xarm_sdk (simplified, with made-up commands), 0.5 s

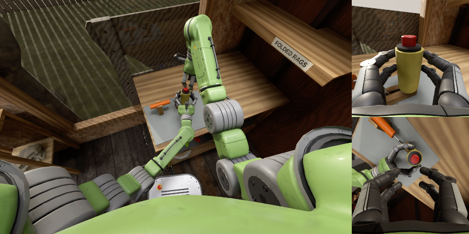R 572 -129 1017, 0 0 -100, 87 -49 0, 40, tips 18 -28 146, 18 28 147, -18 28 146, -18 -28 147. L 598 -117 891, 99 -12 0, -12 -99 0, 53, tips 19 32 146, 18 -36 147, -18 -36 147, -18 32 146. Base. Camera 99 -7 1514, 49 -5 -87, -10 -100 0
right.set_servo_cartesian([571.6, -129.3, 1016.7, 179.9, -0.2, 60.7])
right.set_gripper_position(267)
right.move_thumb(18.4, -27.8, 146.2)
right.move_index(18.4, 27.8, 146.7)
right.move_middle(-18.4, 27.6, 146.4)
right.move_ring(-18.4, -28.0, 146.6)
left.set_servo_cartesian([597.9, -117.0, 890.9, -79.2, -89.7, -107.8])
left.set_gripper_position(355)
left.move_thumb(18.6, 32.3, 146.1)
left.move_index(18.4, -36.3, 147.0)
left.move_middle(-18.4, -36.4, 146.6)
left.move_ring(-18.4, 32.0, 146.3)
base.move(0.0, 0.0, 0.0)

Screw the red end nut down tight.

right.set_servo_cartesian([565.5, -128.7, 1031.7, 180.1, 0.0, 60.7])
right.set_gripper_position(265)
right.move_thumb(18.2, -28.0, 146.0)
right.move_index(18.4, 27.9, 146.1)
right.move_ring(-18.4, -27.6, 146.5)
left.set_servo_cartesian([596.5, -116.9, 891.3, -76.5, -89.8, -110.5])
left.set_gripper_position(457)
left.move_thumb(18.6, 41.3, 146.1)
left.move_index(18.4, -42.0, 146.1)
left.move_middle(-18.4, -42.1, 146.7)
left.move_ring(-18.4, 42.0, 146.3)
